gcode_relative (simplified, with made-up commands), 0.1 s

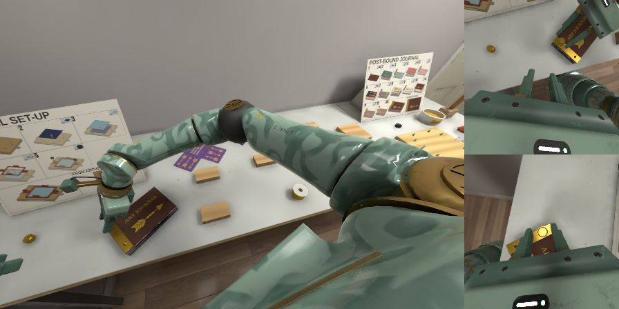R 474 145 67, -3 57 -82, 100 6 0, 36. L 424 279 164, 31 -33 -89, -71 -70 2, 29. Base. Head -34 47. Camera 127 -44 538, 56 -38 -73, -57 -83 0

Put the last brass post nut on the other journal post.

T1 G91 G1 X0.5 Y-15.7 Z4.7 A1.6 B0.5 C1.5 S33.0
T2 G91 G1 X7.3 Y2.9 Z-4.7 A-0.2 B1.3 C4.7 S29.3
